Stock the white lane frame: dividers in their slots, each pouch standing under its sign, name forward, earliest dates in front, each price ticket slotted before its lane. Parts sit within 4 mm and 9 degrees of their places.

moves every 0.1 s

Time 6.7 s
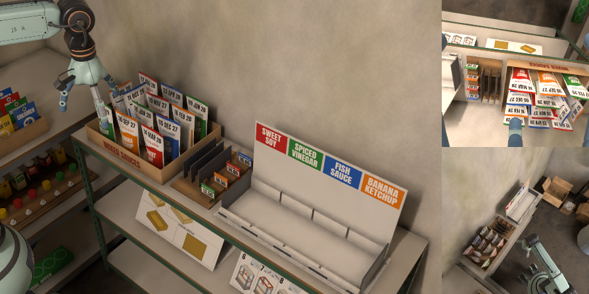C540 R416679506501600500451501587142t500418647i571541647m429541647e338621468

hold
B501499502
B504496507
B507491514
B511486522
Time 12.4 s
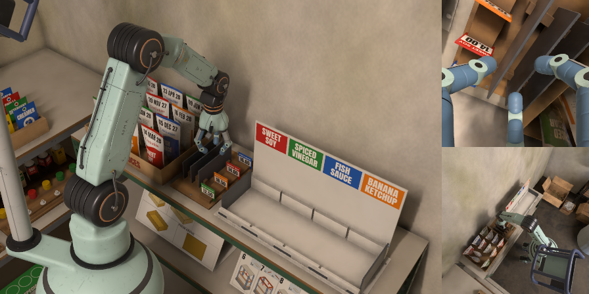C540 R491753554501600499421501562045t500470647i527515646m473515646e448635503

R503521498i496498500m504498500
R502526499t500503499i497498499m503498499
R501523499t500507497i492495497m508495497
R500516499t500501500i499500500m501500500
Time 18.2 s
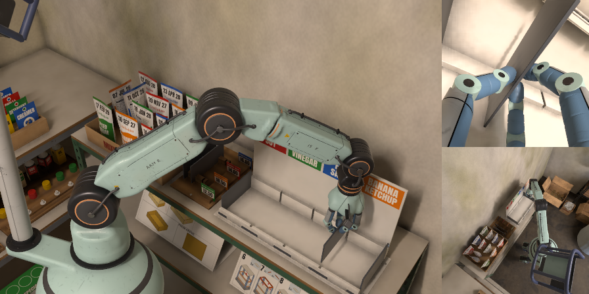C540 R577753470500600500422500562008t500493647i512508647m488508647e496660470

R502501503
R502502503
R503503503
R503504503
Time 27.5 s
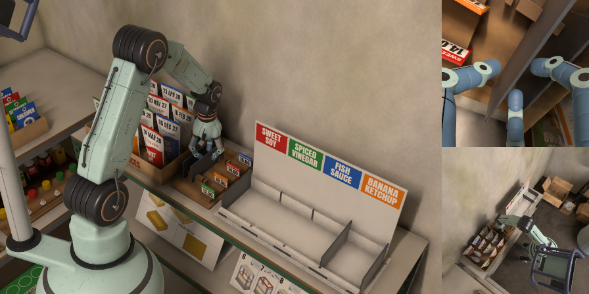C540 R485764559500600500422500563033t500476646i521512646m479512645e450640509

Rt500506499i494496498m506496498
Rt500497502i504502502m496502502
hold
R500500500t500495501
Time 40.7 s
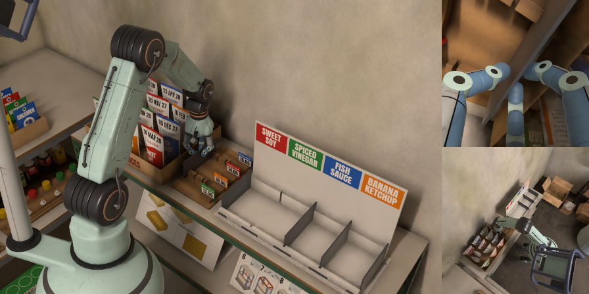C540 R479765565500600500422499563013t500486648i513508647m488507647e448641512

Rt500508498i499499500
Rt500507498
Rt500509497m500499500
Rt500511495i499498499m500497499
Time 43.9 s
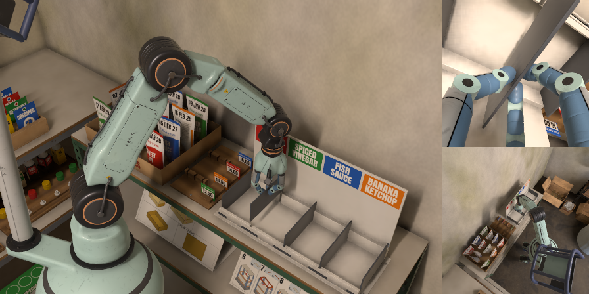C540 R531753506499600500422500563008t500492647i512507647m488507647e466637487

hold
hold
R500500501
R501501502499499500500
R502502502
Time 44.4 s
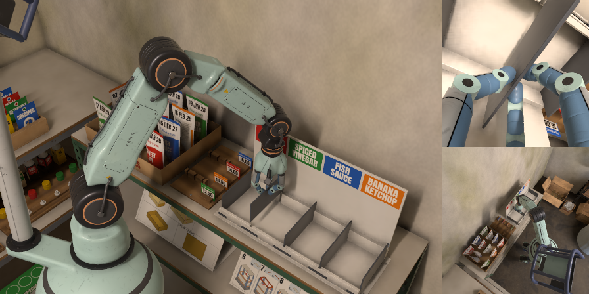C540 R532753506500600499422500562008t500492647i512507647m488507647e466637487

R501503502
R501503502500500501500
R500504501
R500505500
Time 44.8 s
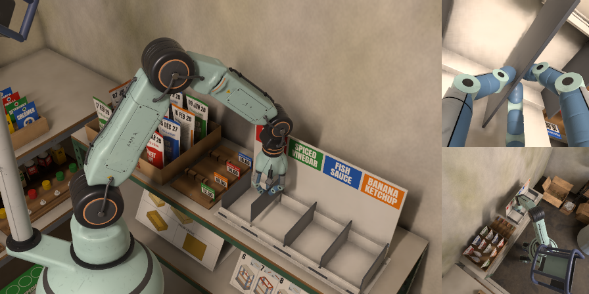C540 R532754507499600499422500562008t500492647i512507647m488507647e468638488

R500505500
R500505500
R500505500
R500505500
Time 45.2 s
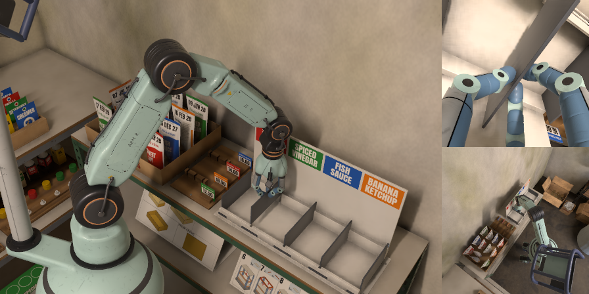C540 R532757507499600499422500562008t500492647i512507647m488507647e469639488

R500505500
R500505500
R500505500
R500505500
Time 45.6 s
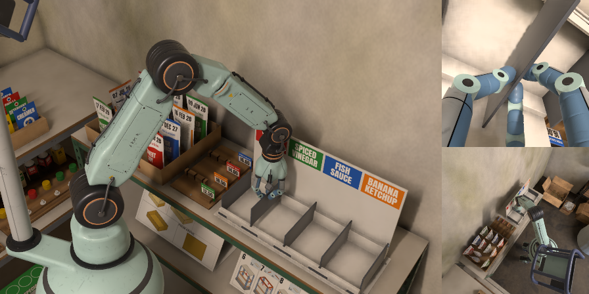C540 R532759507499600499422500562008t500492647i512507647m488507647e470640489

R500505500
R500505500
R500505500
R500505500
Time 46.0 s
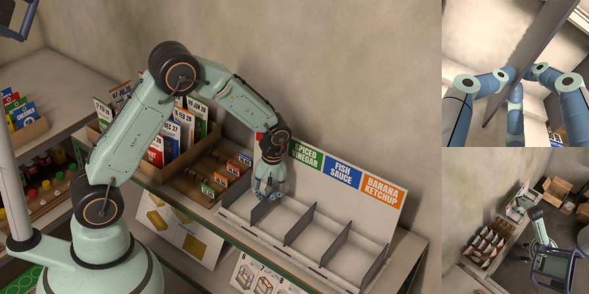C540 R532761507499600499422500562008t500492647i512507647m488507647e471641489

R500505500
R500505500
R500505500
R500505500
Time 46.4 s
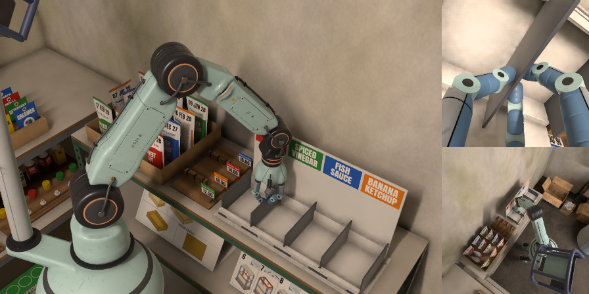C540 R532763507499600499422500562008t500492647i512507647m488507647e472642490

R500505500
R500505500
R500505500
R500504500
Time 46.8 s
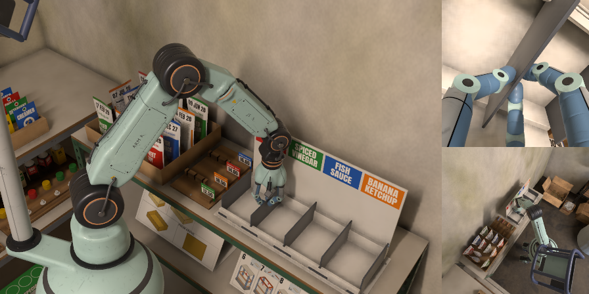C540 R532766507499600499422500562008t500492647i512507647m488507647e473643490

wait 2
R500501500t500501500i500499500m501500500
Rt500501500i500500501m501500500
Rt500498500i502501500m498501500
Rt500496500i504501500m496501500
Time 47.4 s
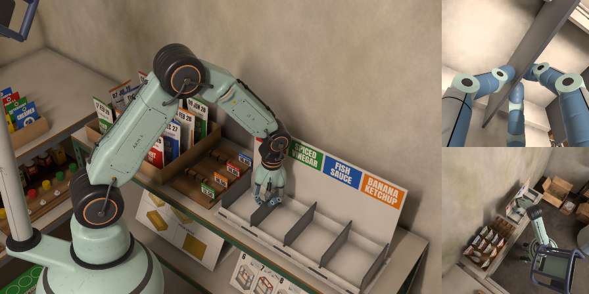C540 R532766507499600499422500562010t500490647i512509648m488508647e474643490

Rt500487499i510504499m490504500
Rt500475499i519510499m481510500
Rt500474499i520511499m479512499
Rt500482500i514508500m486508500
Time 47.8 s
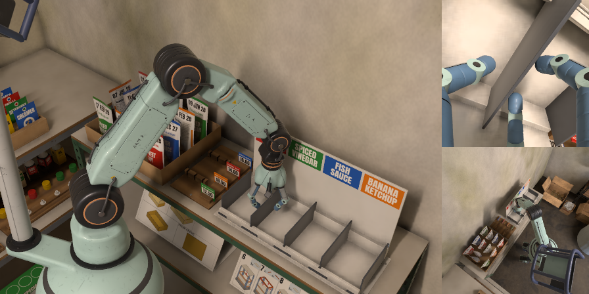C540 R532766507499600499422500562055t500464646i530518647m469518647e474643490

hold
Rt500498500
R500496500
R500488500
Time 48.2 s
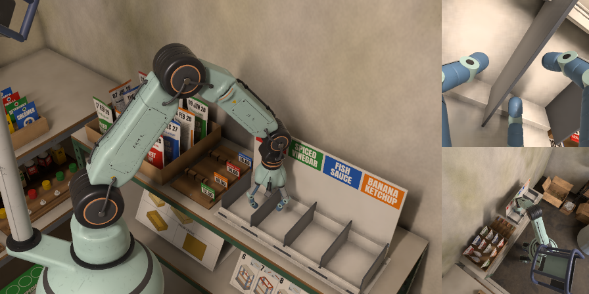C540 R532765507499600499422500562063t500460647i534520647m465520647e473643490

R497478503
R492469507
R484466515500501500500
R474468524500503500500
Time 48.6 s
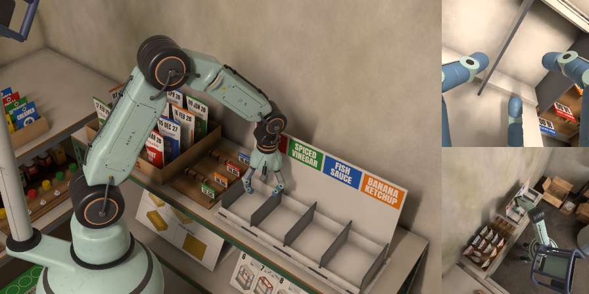C540 R527752512499600499422500563063t500460646i534520647m465520647e465637489

R467475530500507501500
R464482533500512501500
R467488531500515501500
R471492527500517502500
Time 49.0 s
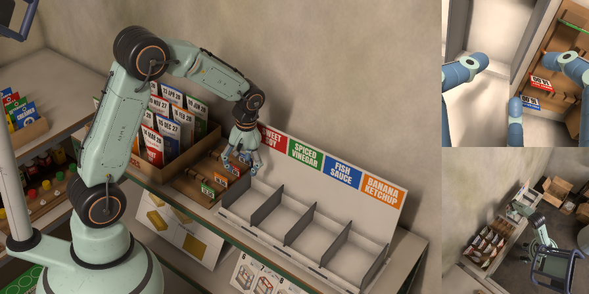C540 R512745526498600499436500576063t500460646i534520647m465520647e453632490

R475494523500518502500
R479495520501518501500
R480496519501519501500
R481496518501519501500
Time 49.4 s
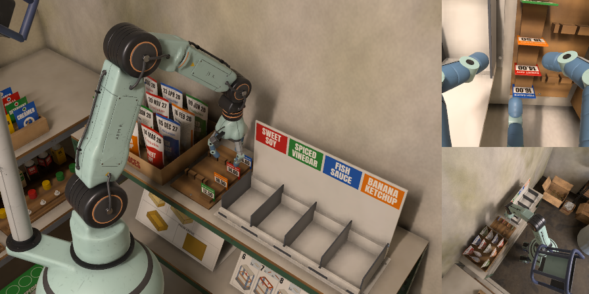C540 R503742535497600501460498591063t500460646i534520647m465520647e449630491

R481496518500518501500
R481496517500518501500
R481496517501518501500
R481496517501519501500
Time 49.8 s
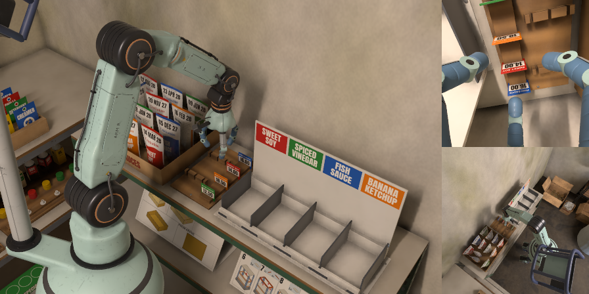C540 R494741542497600502486497599063t500460646i534520647m465520647e445629492

R481496518501519500500
R481496518501518500500
R480496517501518501500
R480496517501519501500
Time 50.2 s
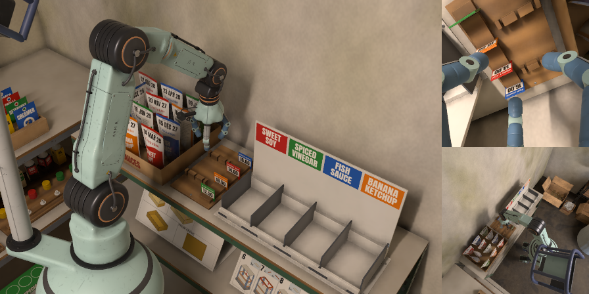C540 R486739550497600504514496599063t500460646i534520647m465520647e441628493

R481496517501518500500
R481496518501518500500
R481496518501519500500
R481496517501518501500
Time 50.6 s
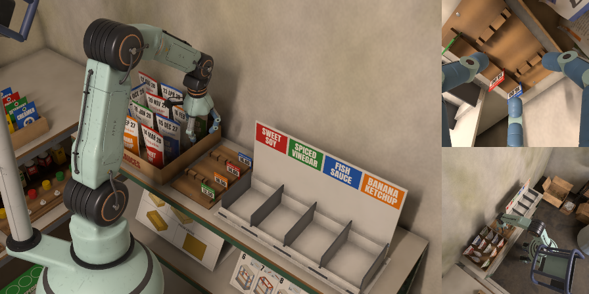C540 R478737558499600506541495591063t500460646i534520647m465520647e438628493

R480496517501518501500
R481496518501518500500
R481496518501518500500
R481497517500519500500
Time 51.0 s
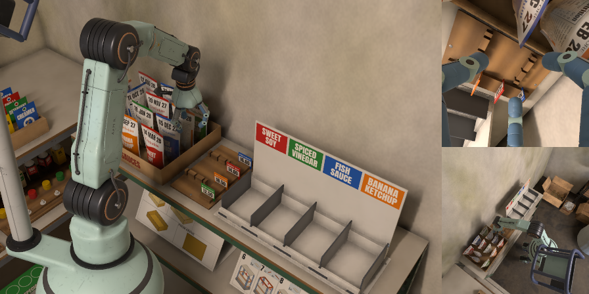C540 R469735566501600507564494576063t500460646i534520647m465520647e436628495

R480497517500519500500
R480496518501518500500
R481496518501518500500
R481496517501518500500
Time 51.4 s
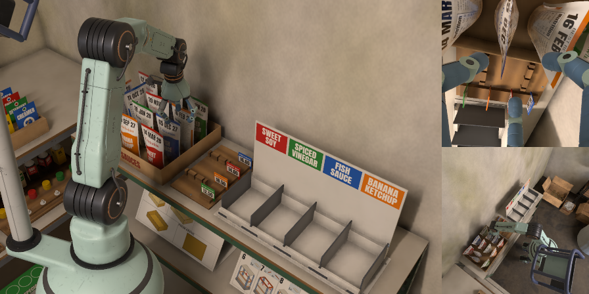C540 R461734574503600507583493555063t500460646i534520647m465520647e434629498

R480496517501519500500
R480496517501519500500
R480496518501518499500
R480496518501518499500
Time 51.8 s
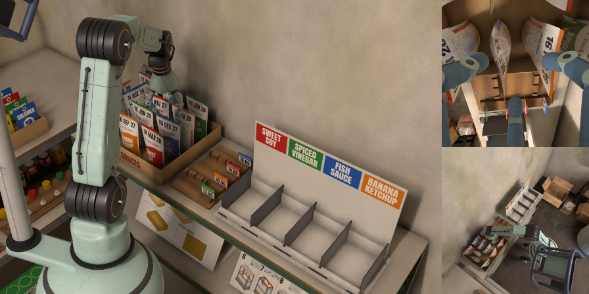C540 R452732582506600507595492530063t500460646i534520647m465520647e431630501

R481497518500518500500
R481497518500518500500
R480496518501518499500
R480496517501518499500
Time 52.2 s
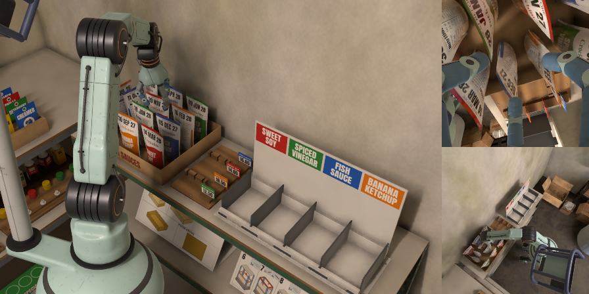C540 R444730590509599506600491503063t500460646i534520647m465520647e429633507

R480496517500519500500
R481497518500519500500
R481496518501518499500
R480496518501518499500
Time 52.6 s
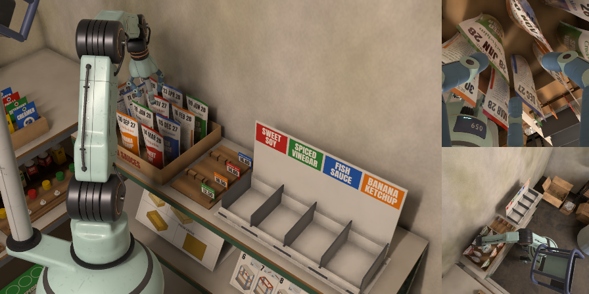C540 R435728597511599504596490475063t500460646i534520647m465520647e426636513

R479496519500518499500
R478496520500518499500
R475496523500518499500
R472495526500518500500
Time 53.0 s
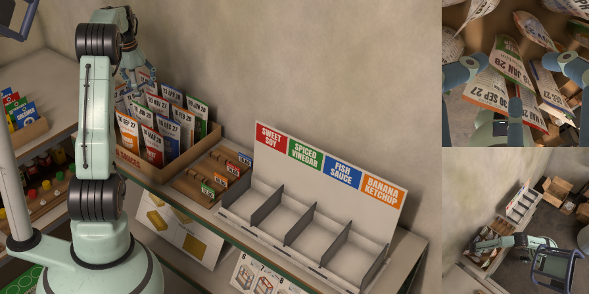C540 R425726607513599500585489449063t500460646i534520647m465520647e422643521

R467496531500517500500
R463499534500514499500
R464506533501509499500
R470514528501504500500
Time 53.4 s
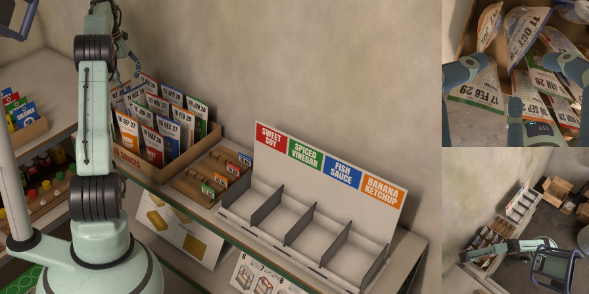C540 R410727621514599498575488434063t500460646i534520647m465520647e414657535

R479518519
R490518510
R497513504
hold
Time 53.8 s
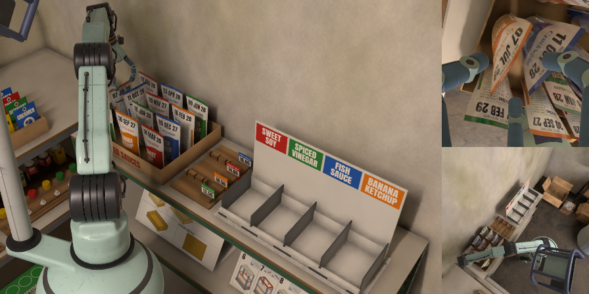C540 R406734625513599498574489434063t500460646i534520647m465520647e411666541

hold
hold
R500505501t500505500i495497500m505497500
R499511501500499500500
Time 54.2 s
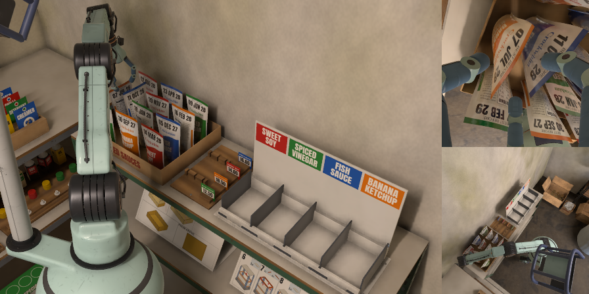C540 R406735625513599498575489434059t500463646i532519647m467519647e411666541

R499520502t500505500i495497500m505497500
R499527502501499500500t500505500i495497500m505497500
R500532501t500505500i495497500m505497500
R500530500t500505500i495497500m505497500
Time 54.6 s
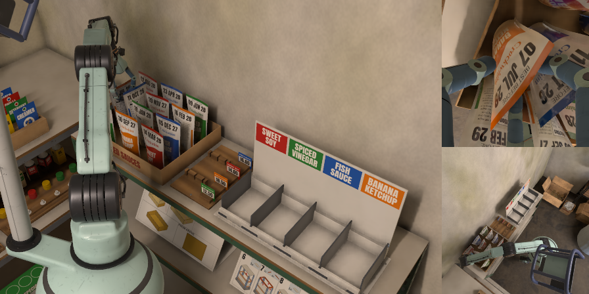C540 R405747626513599499575489435045t500469646i526515647m473515647e411668542

R500523500t500505500i495497500m505497500
R500514500t500505500i495497500m505497500
R500507500t500505500i495497500m505497500
Rt500505500i495497500m505497500
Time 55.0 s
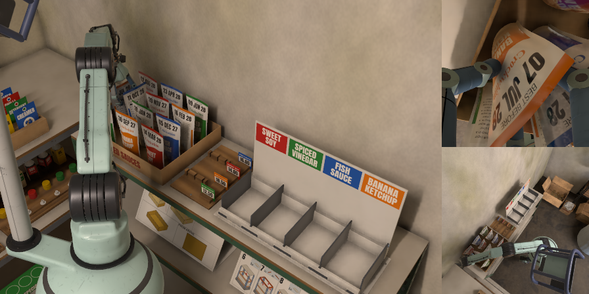C540 R405753626513599499575489435032t500475646i521512647m479512647e410670543

Rt500505500i495497499m505497499
Rt500505500i495497499m506497499
Rt500505500i495497500m505497500
Rt500506500m505497500
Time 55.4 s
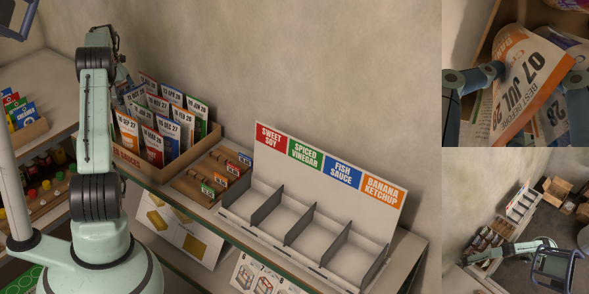C540 R405753626513599499575489435024t500479647i517510647m483510647e410670543

Rt500506500i495497500m505497500
Rt500507499i494496499m506496499
Rt500508499i493496499m507495499
Rt500504499i493495499m507495499
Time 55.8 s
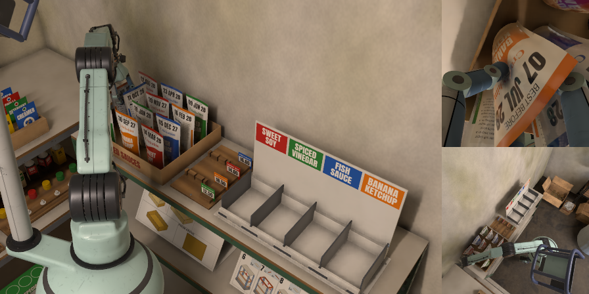C540 R405753626513599499575489435017t500484648i513509648m486509649e410670543

Ri493495498m504497498
Rt500502498i492494498
Rt500508497i493495496m509495496
Rt500511496i490494494m512493494
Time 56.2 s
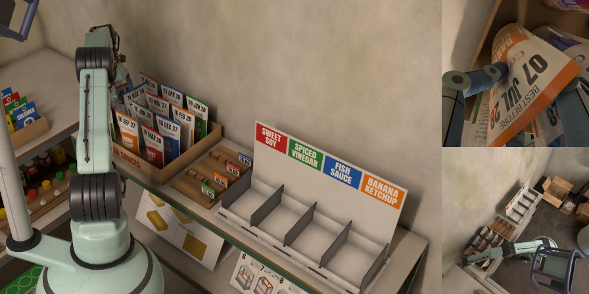C540 R405753626513599499575489435012t500484648i510507648m489507648e410670543

hold
hold
hold
R500492500
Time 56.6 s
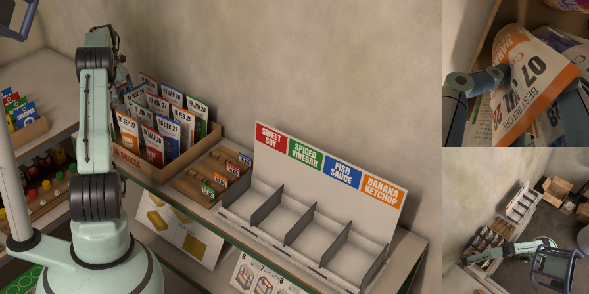C540 R405752626513599499575489435009t500486647i510506647m490506647e410670543

R500482500
R500468500
R500456500
R500448500
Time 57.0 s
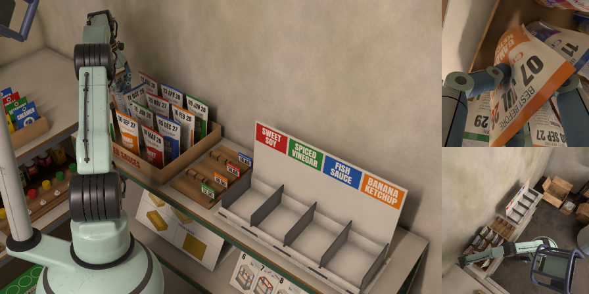C540 R405737626513599499575489435009t500486647i510506647m489506647e411667541

R501447500
R502446499
R504446496
R509451490
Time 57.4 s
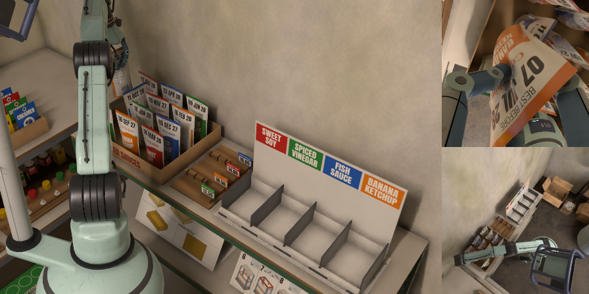C540 R407714625513599499575490435009t500486647i510507647m489506647e411665540

R515456484
R523463478499499500500
R529471472
R533479466500498500500
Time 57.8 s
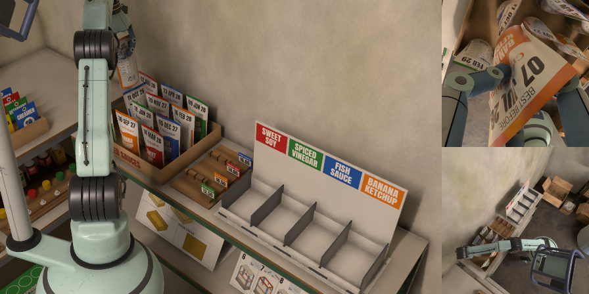C540 R417699614513599499576489436009t500486647i509507647m489505647e416653532

R536486463500496500500
R538493461500494500500
R539498461499493500500
R539501461499492499500
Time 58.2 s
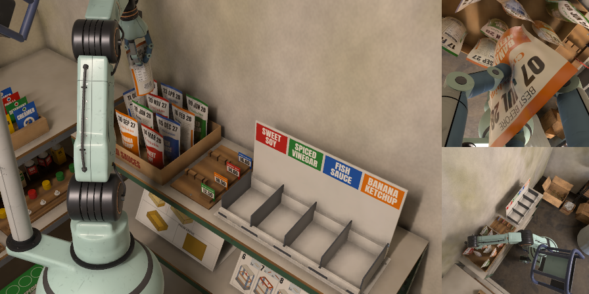C540 R434697597513599500582489444009t500486647i509507647m489505647e423636513

R539504462500490499500
R538506461500488500500
R538506461499488500500
R538506461499488499500
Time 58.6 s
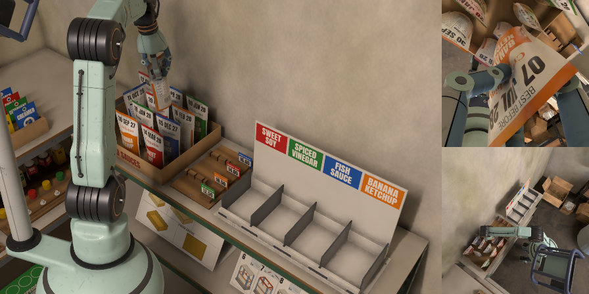C540 R451700580513599502590489459009t500486647i509507647m489505647e427627496

R538506462500487499500
R538506462500487500500
R539507461500487500500
R538507462500487499500
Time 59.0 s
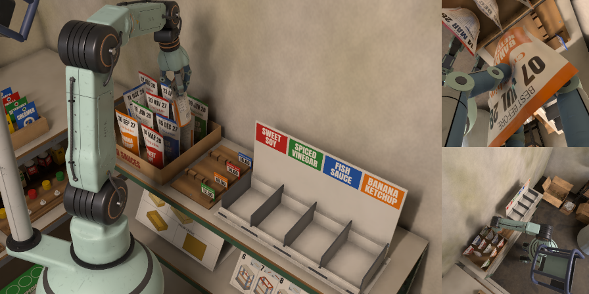C540 R467704563513599505597489478009t500486647i509507647m489505647e428623482

R538506462500487499500
R538506462499487499500
R539506462499487499500
R539507462500487499500
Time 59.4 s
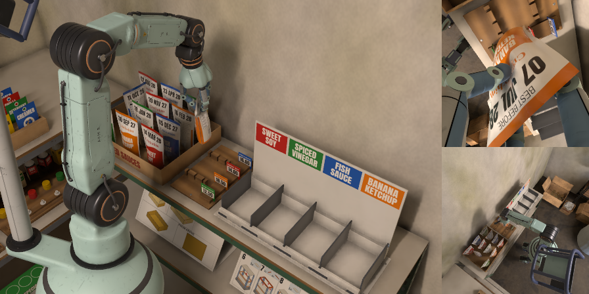C540 R484707546512599508599488497009t500486647i509507647m489505647e426622475

R539507462500487499500
R538506462500487499500
R538507462499487499500
R539507462499487499500
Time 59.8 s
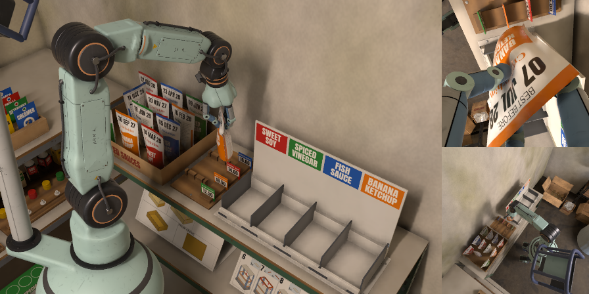C540 R501710529511599510598488516009t500486647i509507647m489505647e427622474

R540507462500487499500
R540507463500487499500
R540507464500487499500
R541507465500487499500
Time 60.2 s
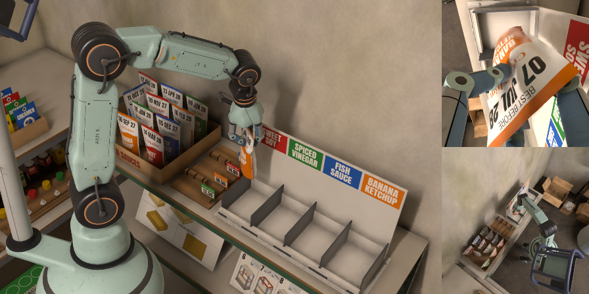C540 R518714513509599513593487535009t500486647i509507647m489505647e434623476

R542507465499487499500
R543507466499487499500
R544507468500487499500
R545507470500487499500
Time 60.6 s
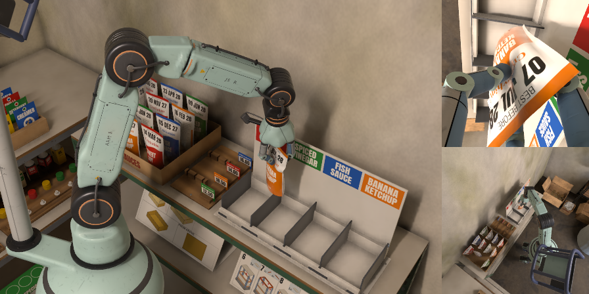C540 R537717498507599514584487553009t500486647i509507647m489505647e449626477

R546507471500487499500
R546507474500487499500
R548508475500488499500
R549508475500489499500
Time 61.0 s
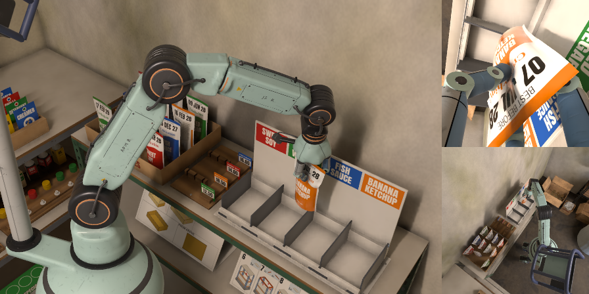C540 R557720486504599516572486568009t500486647i509507647m489505647e469635474

R548507475500490499500
R548507475500492499500
R548508476500494499500
R548510476500495499500
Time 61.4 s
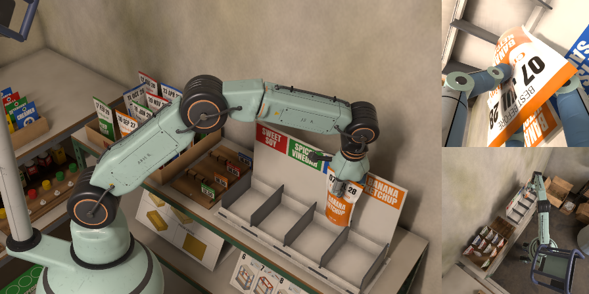C540 R578724475502599516564486576009t500487647i509507647m489505647e488650468

R546514477500496499500
R539522481
R530529485
R518535491500500498500
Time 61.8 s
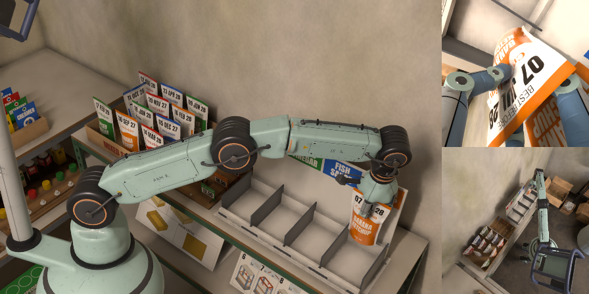C540 R593735467502599516562486577009t500487647i509507647m489505647e505673462

R507538497
R501530500
R500520501
R500510500
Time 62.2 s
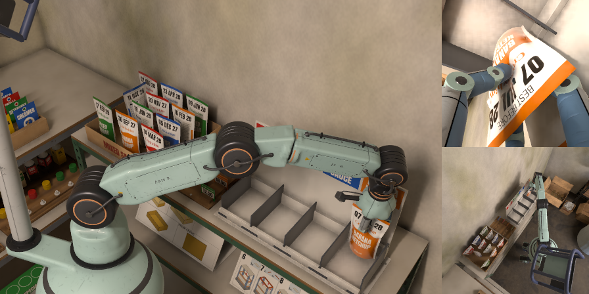C540 R594747467503599516562486577009t500487647i509507647m489505647e506677461

hold
hold
hold
hold
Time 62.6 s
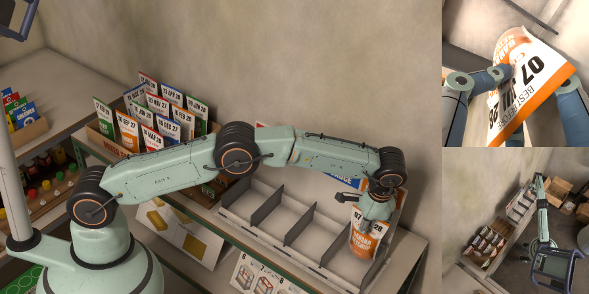C540 R594747467503599516562486577009t500487647i509507647m489505647e506677462

hold
hold
hold
hold
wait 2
